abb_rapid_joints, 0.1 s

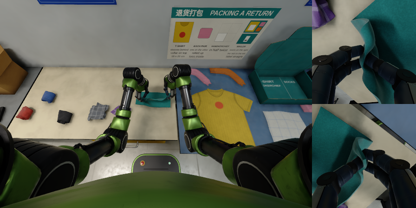R joints -11 16 99 20 -93 161, 535 -88 899, -27 -1 -96, -75 -62 22, 0, tips 0 -5 146, 12 4 147, -12 5 147. L joints -11 16 95 20 -93 155, 529 94 872, -29 7 -95, 68 -68 -26, 0, tips 0 7 142, 12 -8 145, -12 -7 144. Torso joints 628. Base. Head 0 62. Camera 99 0 1614, 47 0 -88, 0 -100 0
T_ROB_R: MoveAbsJ [-11.2,16.3,98.6,19.5,-93.0,160.8], vmax, fine, tool0;
T_ROB_R: g_MoveTo 0.0;
T_ROB_R: Set_thumb [0.0,-5.4,146.1];
T_ROB_R: Set_index [11.5,4.4,147.1];
T_ROB_R: Set_middle [-11.5,5.1,147.2];
T_ROB_L: MoveAbsJ [-11.4,16.0,94.7,19.8,-92.7,154.7], vmax, fine, tool0;
T_ROB_L: g_MoveTo 0.0;
T_ROB_L: Set_thumb [0.0,7.1,142.2];
T_ROB_L: Set_index [11.5,-8.0,144.8];
T_ROB_L: Set_middle [-11.5,-6.9,144.2];
Set_torso [628.0];
Set_base [0.0,0.0,0.0];
Set_head [0.0,62.1];

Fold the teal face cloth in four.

T_ROB_R: MoveAbsJ [-10.2,20.9,89.8,21.1,-93.3,160.5], vmax, fine, tool0;
T_ROB_R: Set_thumb [0.0,24.8,126.4];
T_ROB_R: Set_index [11.5,-18.4,134.1];
T_ROB_R: Set_middle [-11.5,-18.3,133.4];
T_ROB_L: MoveAbsJ [-10.6,20.4,86.6,20.9,-93.6,154.6], vmax, fine, tool0;
T_ROB_L: Set_thumb [0.0,-13.2,130.4];
T_ROB_L: Set_index [11.5,9.3,136.5];
T_ROB_L: Set_middle [-11.5,9.7,136.5];
Set_base [0.1,-0.1,0.0];
Set_head [0.2,62.1];
